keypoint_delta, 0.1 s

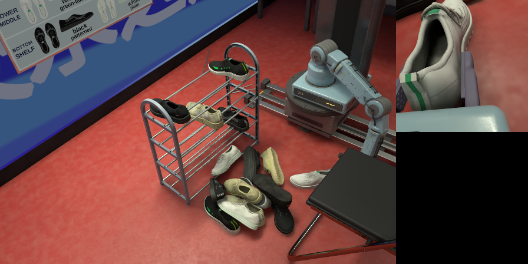R 531 1550 1303, -99 16 -1, -1 1 100, 59. Base. Camera 1593, -7 67 74, 99 10 0

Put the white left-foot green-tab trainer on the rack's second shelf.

R500494499499499513501496494 B500500500
